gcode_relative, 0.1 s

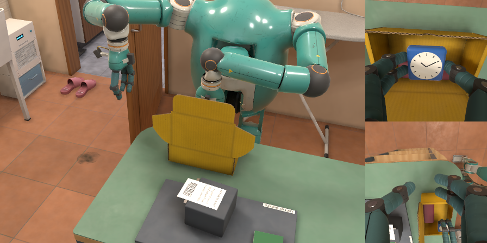R 483 -273 226, -1 0 -100, -100 -1 1, 29, tips 0 -25 146, 12 21 146, -12 21 146. L 416 -9 110, 0 0 -100, 0 100 0, 52, tips 0 35 145, 12 -34 147, -12 -34 147. Base. Camera 1378 205 844, -77 -24 -59, -31 95 1

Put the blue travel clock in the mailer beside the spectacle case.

T1 G91 G1 X0.0 Y0.0 Z0.0 A0.0 B0.0 C0.0 S27.0
T1 M100 (thumb) 0.0 1.0 0.1
T1 M100 (index) 0.0 -1.0 -0.2
T1 M100 (middle) 0.0 -1.1 -0.3
T2 G91 G1 X1.5 Y1.5 Z-12.5 A0.0 B0.0 C0.0 S37.1
